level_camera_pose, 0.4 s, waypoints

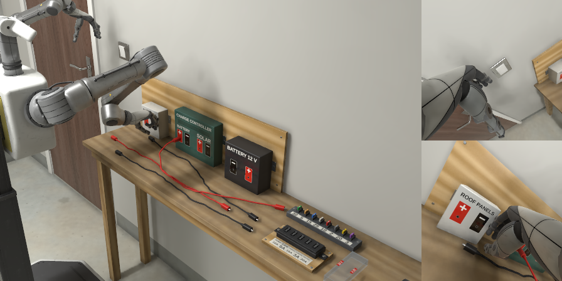R -264 927 1930, 38 87 31, 72 -49 49, 19, tips 16 32 134, 26 68 135, 6 67 135, -11 44 71. L -580 581 2202, 0 100 0, -73 0 -69, 104, tips 9 10 133, 25 -112 135, 6 -113 135, -11 -113 131. Base. Camera 1859, 0 45 89, 100 -1 0
R434732732538587531572451549019t500500500i500500500m500500500r500500500 L355645801500600500427500431104t500500500i500500500m500500500r500500500 B500500500

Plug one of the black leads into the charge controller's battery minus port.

R435735733538587532572451549013t500501501i500497500r501500500 B500501500
